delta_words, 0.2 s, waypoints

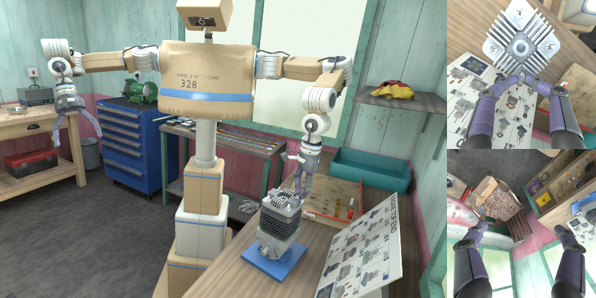R -475 307 826, 30 89 -34, 94 -22 25, 120, tips 0 -68 146, 0 68 147. L 274 423 731, -4 100 0, -8 0 100, 9, tips 0 14 146, 0 -12 146. Base. Camera 1519, 2 36 93, 100 -6 0

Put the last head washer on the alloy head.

R right 0 tipaway 0t500500500i500500500 L left 1 up 1 tipaway 0 open 9t500505500i500492501 B500501500
